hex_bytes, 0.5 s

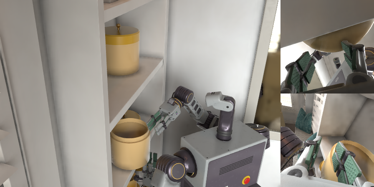R 69 709 1122, -65 41 -64, -70 -1 71, 40. L 55 951 1187, 1 -100 1, -31 -1 -95, 80. Camera 2172, 0 43 90, 100 0 0

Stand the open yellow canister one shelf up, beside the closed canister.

828975826A3E6376C2A4984C8FD8108008008004A2
